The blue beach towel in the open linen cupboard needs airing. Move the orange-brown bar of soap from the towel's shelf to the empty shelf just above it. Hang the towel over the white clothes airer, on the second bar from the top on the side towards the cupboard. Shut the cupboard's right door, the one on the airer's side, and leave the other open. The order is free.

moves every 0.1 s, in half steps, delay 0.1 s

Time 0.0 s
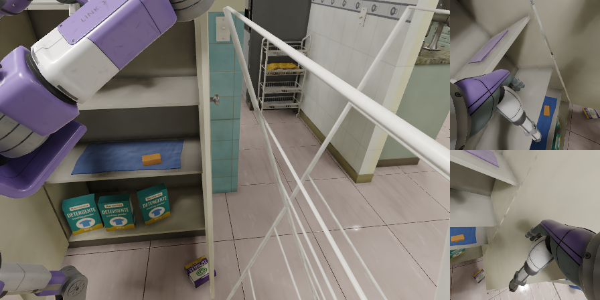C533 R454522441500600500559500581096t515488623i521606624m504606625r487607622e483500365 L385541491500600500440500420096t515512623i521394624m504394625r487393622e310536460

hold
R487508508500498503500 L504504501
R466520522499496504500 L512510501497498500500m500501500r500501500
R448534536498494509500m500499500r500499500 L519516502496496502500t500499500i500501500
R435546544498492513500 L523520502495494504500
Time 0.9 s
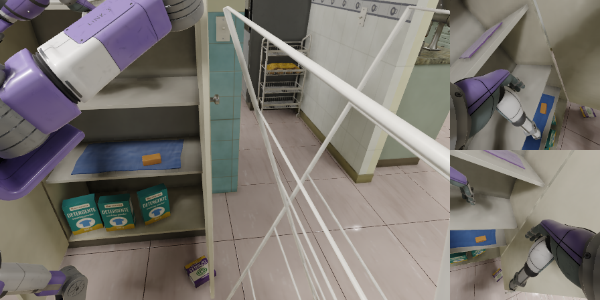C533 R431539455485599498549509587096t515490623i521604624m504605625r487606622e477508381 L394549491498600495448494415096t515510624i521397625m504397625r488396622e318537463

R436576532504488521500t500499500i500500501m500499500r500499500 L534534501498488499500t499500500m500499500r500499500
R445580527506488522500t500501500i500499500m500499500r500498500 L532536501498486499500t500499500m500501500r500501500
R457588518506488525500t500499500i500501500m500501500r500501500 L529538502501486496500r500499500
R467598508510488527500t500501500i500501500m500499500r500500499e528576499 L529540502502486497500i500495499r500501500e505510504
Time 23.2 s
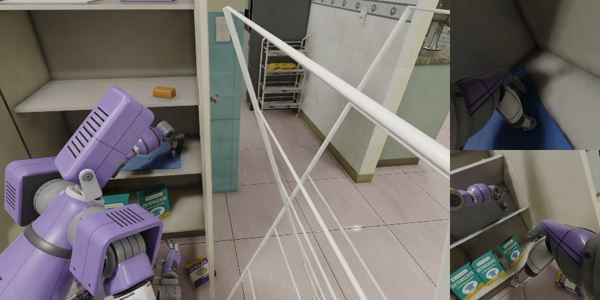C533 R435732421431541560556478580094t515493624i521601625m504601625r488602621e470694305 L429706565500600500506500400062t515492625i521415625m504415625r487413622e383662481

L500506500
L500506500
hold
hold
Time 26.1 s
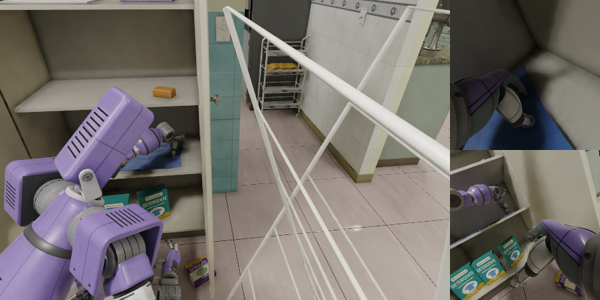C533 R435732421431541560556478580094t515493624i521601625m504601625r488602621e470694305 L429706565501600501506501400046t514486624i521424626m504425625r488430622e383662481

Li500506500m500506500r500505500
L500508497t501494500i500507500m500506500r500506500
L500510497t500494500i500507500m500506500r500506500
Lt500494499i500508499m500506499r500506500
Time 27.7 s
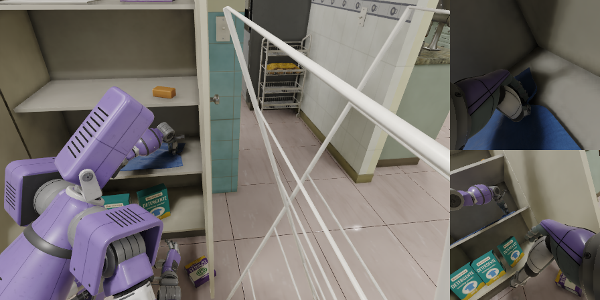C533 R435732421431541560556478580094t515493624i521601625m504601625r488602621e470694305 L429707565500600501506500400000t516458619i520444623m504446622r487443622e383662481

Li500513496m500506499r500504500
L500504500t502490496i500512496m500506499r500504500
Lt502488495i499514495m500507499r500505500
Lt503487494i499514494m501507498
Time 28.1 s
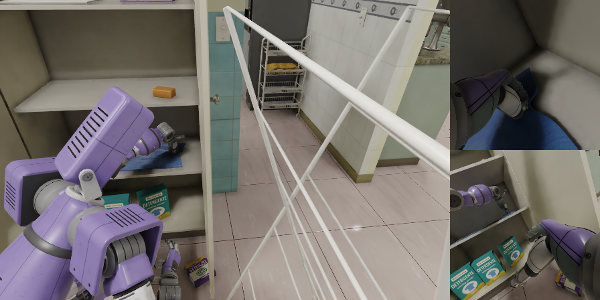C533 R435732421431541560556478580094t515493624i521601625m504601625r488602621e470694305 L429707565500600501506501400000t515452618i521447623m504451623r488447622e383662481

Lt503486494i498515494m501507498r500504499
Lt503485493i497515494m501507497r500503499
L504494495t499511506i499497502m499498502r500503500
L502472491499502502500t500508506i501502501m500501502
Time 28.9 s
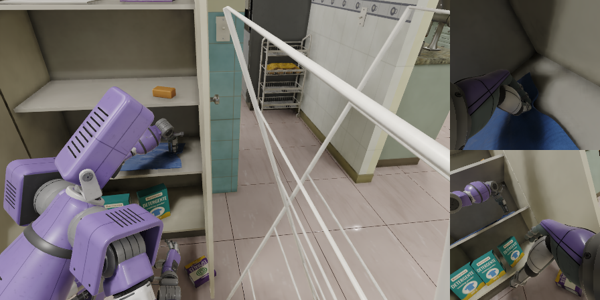C533 R435732421431541560556478580094t515493624i521601625m504601625r488602621e470694305 L432696558500600504497504400000t516459625i521447626m504453626r487453622e374666482

L509486467t500497499i500503499m500498499r500496500
Lt500499499i500502499m500497499
Lr500497500
Lt500490496i499504498m500501499
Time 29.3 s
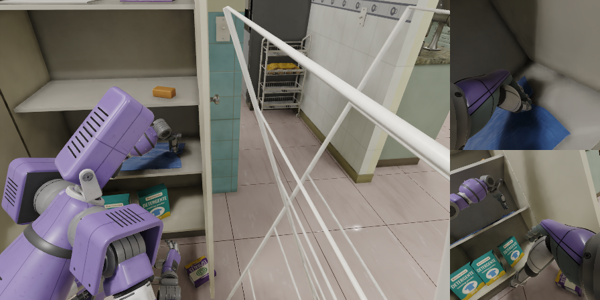C533 R435732421431541560556478580094t515493624i521601625m504601625r488602621e470694305 L433693552501600506490506401000t515460625i521450625m504450625r487449622e372668481

L500500500t501489496
Lt501492498i500502499m500501500
Lt501496499i501500500
Lt501496499i500499500
Lt501497499m500499500
hold
Lm499500500
Lt501495498m500501500
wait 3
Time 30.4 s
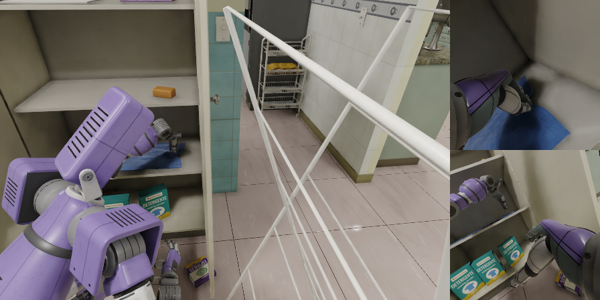C533 R435732421431541560556478580094t515493624i521601625m504601625r488602621e470694305 L433693552501600506490506401000t514460625i521451625m504450625r487449622e372668481

hold
Li501499500
hold
Lt500496499
hold
hold
Li500498500
hold
hold
Lt501497499
hold
hold
Lt500496499
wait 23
Lt501496499
hold
hold
hold
hold
hold
L495500506499494502500t500497499i500498500m500499500r500499500
L493502512497488500500t500507500i501488502m500491501r499490501
L491502518496486499500t500524501i501471503m499471503r499475502
L486504522494484501500t501531500i501462500m500470500r500466500
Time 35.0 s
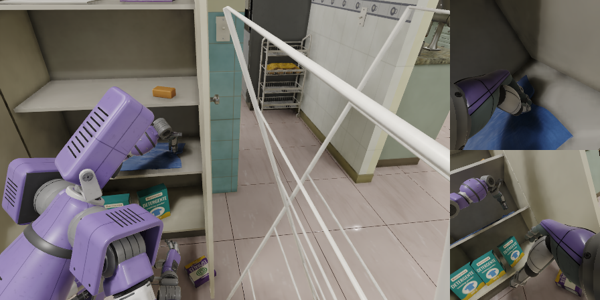C533 R435732421431541560556478580094t515493624i521601625m504601625r488602621e470694305 L432694553500600504496504400003t514463625i522447626m504445626r487443622e374666482

L485506524494486501500t501527499i500471498m500474498
L486510522496488499500i499485497m500486498r501487498
L487512520498492499500i499494498r501495499
L488510519500496500500i499498499m500498500
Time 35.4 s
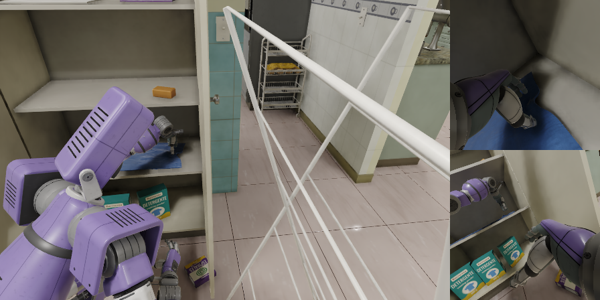C533 R435732421431541560556478580094t515493624i521601625m504601625r488602621e470694305 L429695558500600500506500400065t515493624i522413626m504413625r487413622e377664482

L492510514t501500500i500500499r500499500
L494508511t500499500
hold
L499500502500498500500
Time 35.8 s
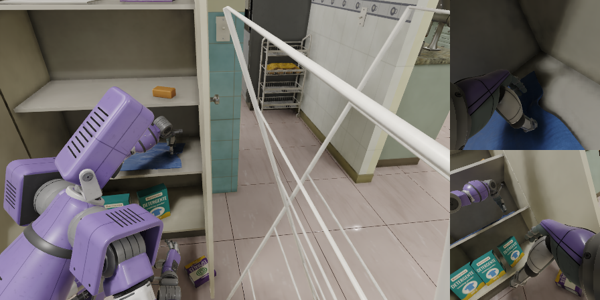C533 R435732421431541560556478580094t515493624i521601625m504601625r488602621e470694305 L427697561500600500507500400067t515494624i521412625m504413625r488412622e378663482

hold
hold
L500502500
L500514500
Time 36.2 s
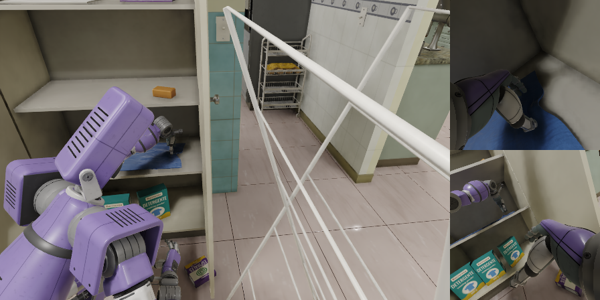C533 R435732421431541560556478580094t515493624i521601625m504601625r488602621e470694305 L427697561500600500507500400066t515494624i521412625m504413625r488412622e378663482

L500528500
L500532500
L500530500
L500522500
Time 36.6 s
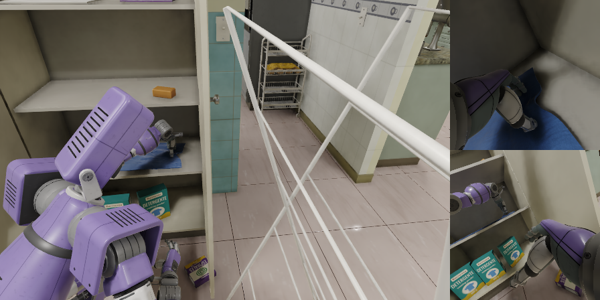C533 R435732421431541560556478580094t515493624i521601625m504601625r488602621e470694305 L427703561500600500507500400066t515494624i521412625m504413625r488412622e378665481

L500516500
L500510500
L500508500
L500508500
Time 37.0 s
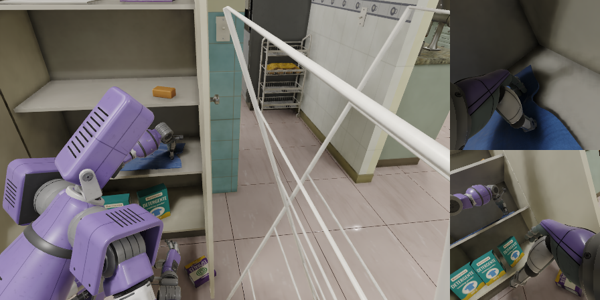C533 R435732421431541560556478580094t515493624i521601625m504601625r488602621e470694305 L427706561500600500507500400066t515494624i521412625m504413625r488412622e378666481

L500508500
L500508500
L500508500
Li499500500
hold
Lm501499500
hold
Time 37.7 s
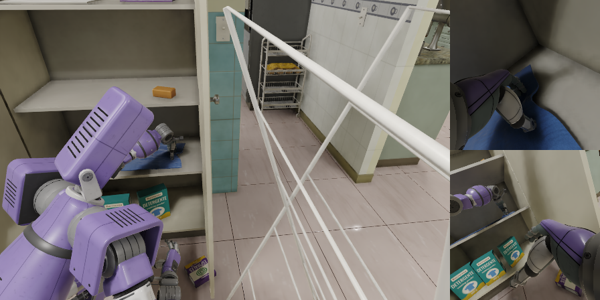C533 R435732421431541560556478580094t515493624i521601625m504601625r488602621e470694305 L428707561500600501507501400067t515494624i521413625m504413625r488412622e378667481

hold
L498508499
Lt501496501i500504501m500502501r500502500
Lt500494500i500506500m500505500r500505500
Lt500495500i500505500
Li500504500m500505500r500505500
Lt500495500i500505500m500505500r500505500
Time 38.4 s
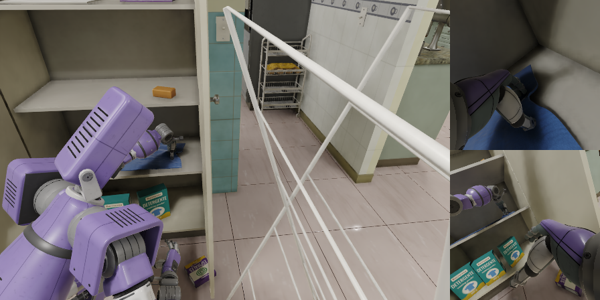C533 R435732421431541560556478580094t515493624i521601625m504601625r488602621e470694305 L428707561500600501507501400060t515491624i521416625m504416625r488417622e378667481

Lr500505500
Lt500495500i500505500m500505500r500505500
Lt500495500i500505500m500505500r500505500
Li500505500r500505500
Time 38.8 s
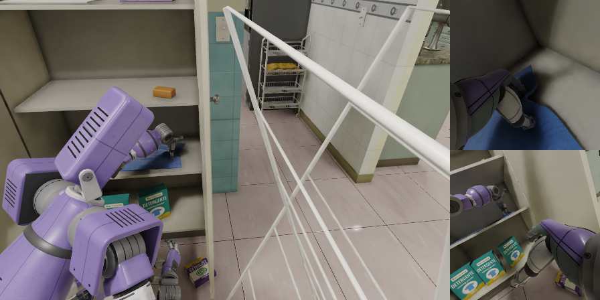C533 R435732421431541560556478580094t515493624i521601625m504601625r488602621e470694305 L427707561500600501507501400053t515488624i521420625m504421625r488423622e378667481

Lt500495500i500505500m500504500r500506500
Li500505500m500504500r500506500
Lt500495500i500505500m500504500r500506500
Lt500495500i500505500m500504500r500506500
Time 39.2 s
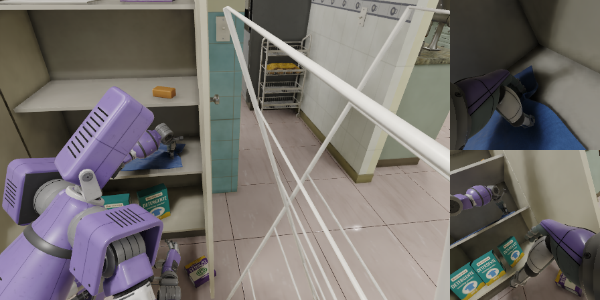C533 R435732421431541560556478580094t515493624i521601625m504601625r488602621e470694305 L427707561500600501507501400046t515486624i521424625m504425625r488430622e378667481

Lt500495500i500505500m500504501r500506500
Lt501495500i500506500m500504501r500506500
Lt501494500i500506500m500505500r500506500
Lt500494500i500506500m500506500r500506499
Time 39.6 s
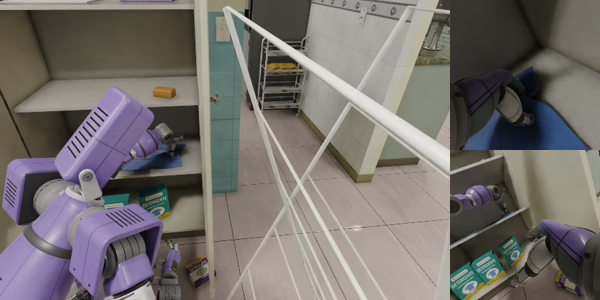C533 R435732421431541560556478580094t515493624i521601625m504601625r488602621e470694305 L427706561500600501507501400038t515482625i521429626m504429625r487436622e378667481

Lt500494500i500506500m500505500r500507499
Lt500494500i500507500m500505500r500506499
Lt500493500i500507500m500505500r500505500
Lt500492499i500508499m500505500r500505500
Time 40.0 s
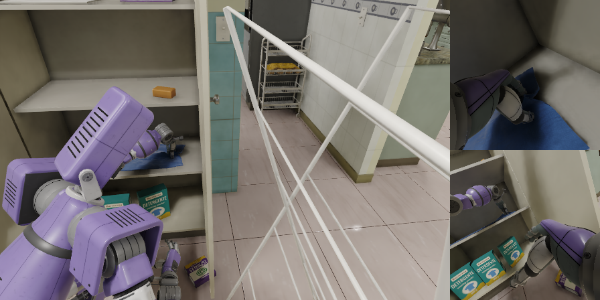C533 R435732421431541560556478580094t515493624i521601625m504601625r488602621e470694305 L427706561500600501507501400027t515478625i521435626m504436625r487443621e378667481

Lt500492499i500508499m500505500r500505500
Lt500492499i500508499m500505500r500505500
Lt500493500m500505500r500505500
L501508498t500494500i500502499m500505500r500506500
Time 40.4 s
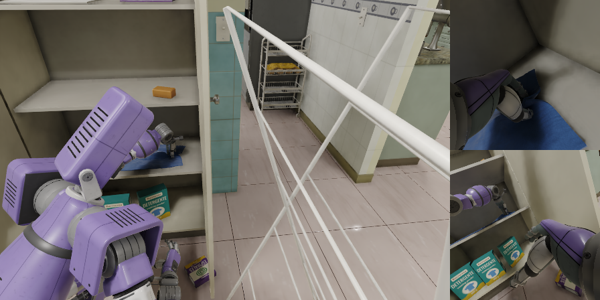C533 R435732421431541560556478580094t515493624i521601625m504601625r488602621e470694305 L427706562500600501507501400015t515471625i521441626m504442625r487449622e378667481

Lt500494500i500500499m500505500
Lt500492500m500505500
Lt500491499m500506500
Lt500494499m500507499
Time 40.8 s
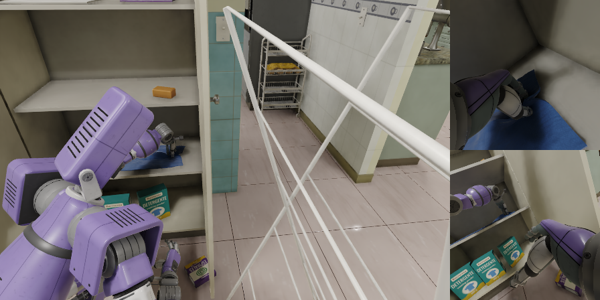C533 R435732421431541560556478580094t515493624i521601625m504601625r488602621e470694305 L428706562500600501507501400009t514467626i521441625m503445626r487452622e379666481

L500510497t501489497i500504499m501504498r501498499
Lt503477492i499511497m501507496
Lt504466485i499517493m501510494
Lt505465483i499518492m501512494
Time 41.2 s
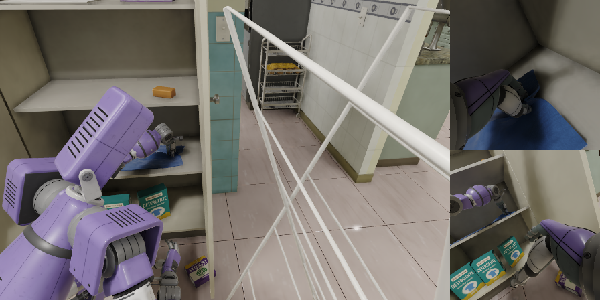C533 R435732421431541560556478580094t515493624i521601625m504601625r488602621e470694305 L428706561500600501507501400003t514462625i521443625m503446626r488450621e378667481

hold
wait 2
L501496498
L501482496500502500500
L504462485503506500500
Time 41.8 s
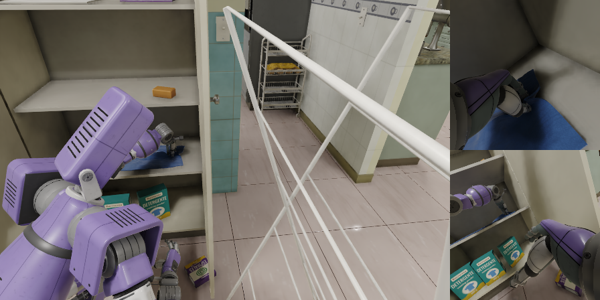C533 R435732421431541560556478580094t515493624i521601625m504601625r488602621e470694305 L428705561500600500507500400002t515462624i522444625m504445626r488449622e378666481

L508448473503510500500
L514450458504514501500
L518454446506520499500
L521462436506524499500
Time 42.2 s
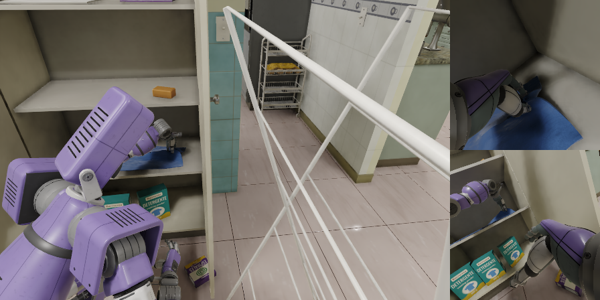C533 R435732421431541560556478580094t515493624i521601625m504601625r488602621e470694305 L430695554500600504498504400002t515462624i522444625m504445626r488449622e371669481

L522468434506524499500
L523472432506524499500
L522472434504524498500e477508498
L522472434504526498500e478504499
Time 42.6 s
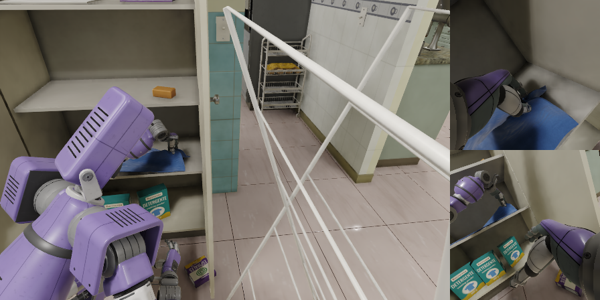C533 R435732421431541560556478580094t515493624i521601625m504601625r488602621e470694305 L435688539502600509480509402002t515462624i522444625m504445626r488449622e365673480

L523470435504526498500e484504498
L523470435504524495500
L522468434504524495500
L521466436502524497500
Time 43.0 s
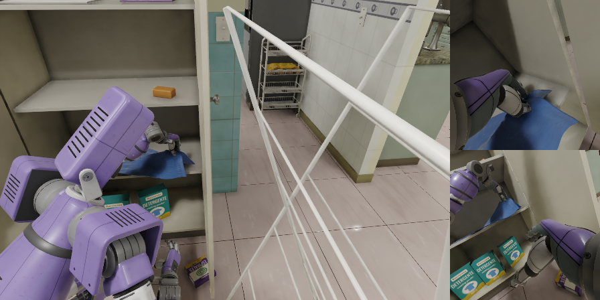C533 R435732421431541560556478580094t515493624i521601625m504601625r488602621e470693305 L439681525507599512462514409002t516461624i522444625m504445626r488450621e362674480

L521464438502524497500
L519464437504524495500
L518464436506524495500
L517468438506522495500
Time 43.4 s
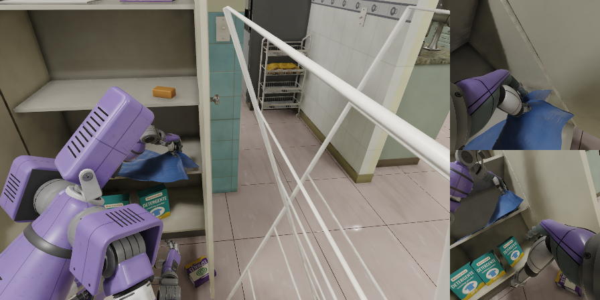C533 R435732421431541560556478580094t515493624i521601625m504601625r488602621e470693305 L444673511513598514447519418002t516461624i522443625m504445626r488450621e363674480

L513472442505520496500
L510478453504516498500
L507482463502514497500
L504490481
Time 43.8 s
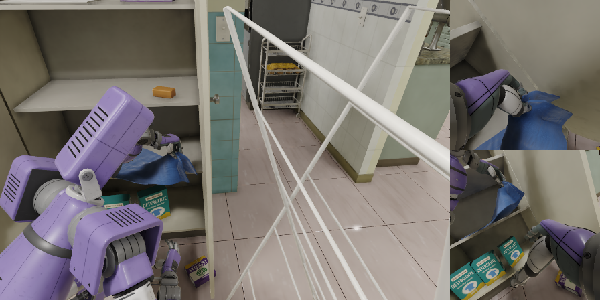C533 R435732421431541560556478580094t515493624i521601625m504601625r488602621e470693305 L447668499517597516436524427001t516461624i522443625m504445626r488450621e364674480

L502498494
L501500498500500500500
hold
hold
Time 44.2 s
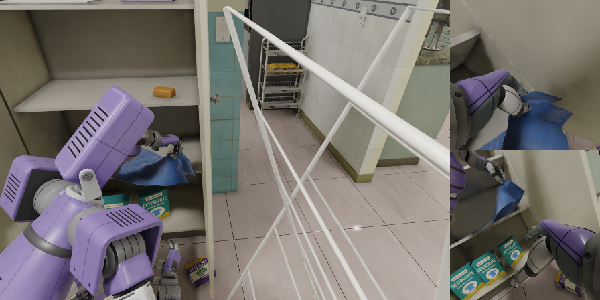C533 R435732421431541560556478580094t515493624i521601625m504601625r488602621e470693305 L447667497518597516435524428001t517461624i522443625m504445626r488450621e364674480

hold
R500498500 L499498502
R500492500e500494500 L500492500e499492502
R500486500e500488497 L500484500e502488497
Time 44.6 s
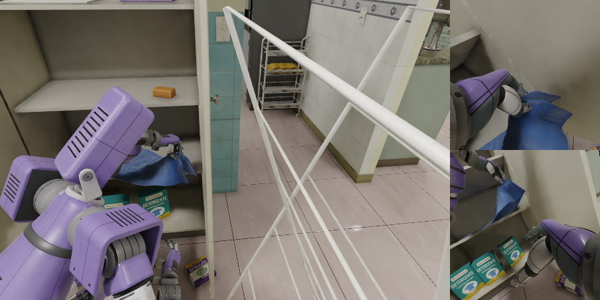C533 R435732421431541560556478580094t515493624i521601625m504601625r488602621e470693305 L447667497518597516435524428001t517461624i522443625m504445626r488450621e364673480

R500478500e500484497 L500478500e506486495
R500472500e500478497 L500474500e505482494
R500466500e498472496 L500466500e505474494
R500458500e498468496 L498458499e504466491
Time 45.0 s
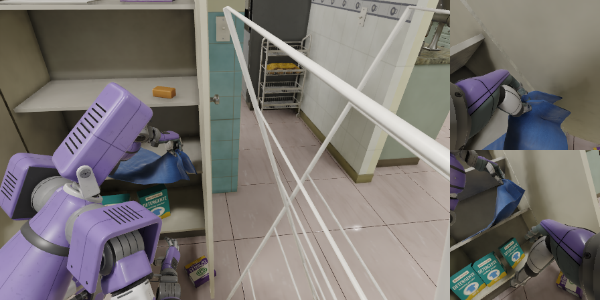C533 R435726421431541560556478580094t515493624i521601625m504601625r488602621e470688304 L447661497518597516435524428001t517461624i522443625m504445626r488450621e365668479

R500454500e496464495 L500452497e504460491
R500450500e496462495 L501446498e506456492
R500452500e498460496 L500448500501500498500e504456491
R500454500501500498500e498460499 L500454500e498458489
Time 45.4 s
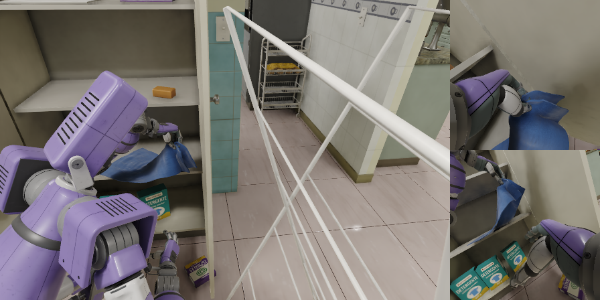C533 R435715421431541560556478580094t515493624i521601625m504601625r488602621e469680303 L447650497519597516435524428001t517461624i522443625m504445626r488450621e366659477

R500456500e498460499 L500456500e498458489
R500456500e498458499 L500456500e498456489
R500460500e500460500 L498460499e497458488
R500462500e500460503 L500462500e497458488
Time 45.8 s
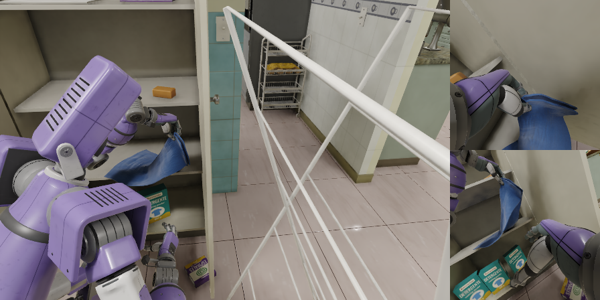C533 R435706421431541560556477580094t515493624i521601625m504601625r488602621e469671303 L447640497519597517435525428001t516461624i522443625m504446626r488450621e366649474

R500462500e499460502 L500460500e497456488
R500462500e499458502 L500460500e497456488
R500460500e499458502 L500460500e497456488
R502456501e500458500 L500456500e498454489
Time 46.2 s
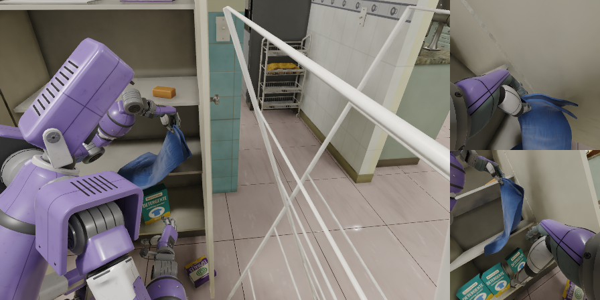C533 R435698421431541560556477580094t515493624i521601625m504601625r488602621e469664303 L447632497519597516435525428001t516461624i522443625m504446626r488450621e365642472

R500458500e500458500 L500456500e498456489
R500462500e500458500 L500462500e497458488
R500458500e500456500 L500458500e497456488
R500458500e500456500 L500458500e498454489
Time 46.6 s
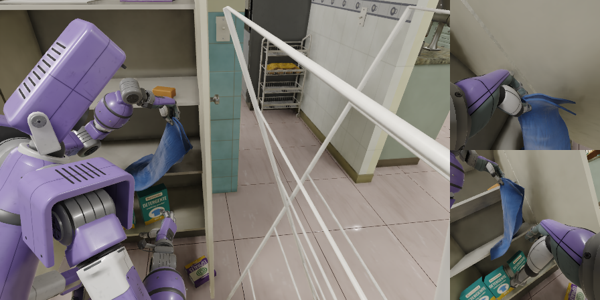C533 R435688421431541560556477580094t515493624i521601625m504601625r488602621e469652303 L447622497519597516435525428001t516461624i522443625m504446626r488450621e365629469

R500462500e499460502 L500462500e497458490
R502462501e499460502 L500462500e497458490
R500458500e500460500 L500458500e500458490
R500458500e500460500 L500458500e502458491
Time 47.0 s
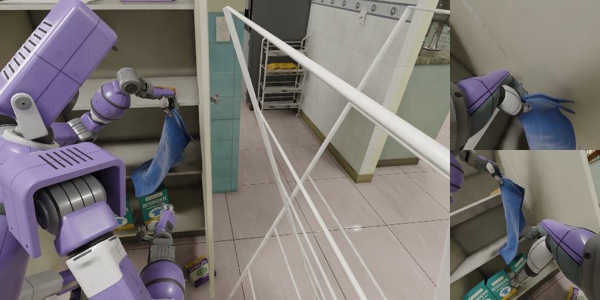C533 R435679421431541560556477580094t515493624i521601625m504601625r488602621e469643304 L447613497519597516435525428001t516461624i522443625m504446626r488450621e365620467

R500462500e500460500 L500460500e499458492
R500460500e500460500 L500460500e500456493
R500460500e500462500 L500462500e500460493
R500462500e500462500 L502460501e500460493
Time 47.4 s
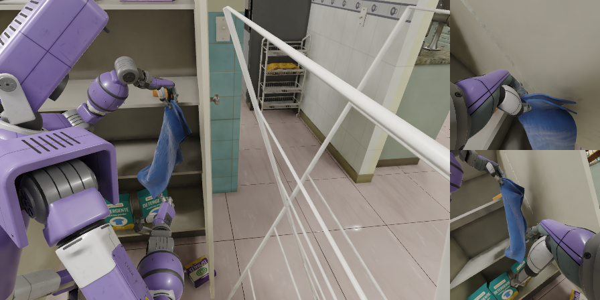C533 R435670421431541560556477580094t515493624i521601625m504601625r488602621e469634304 L447604497519597516435525428001t516461624i522443625m504446626r488450621e365611465

R500462500e500462500 L500460500e502460494
R500460500e500462500 L500462500e500462493
R500460500e498462499 L500460500e502460494
R500460500e498462499 L500458500e502458494
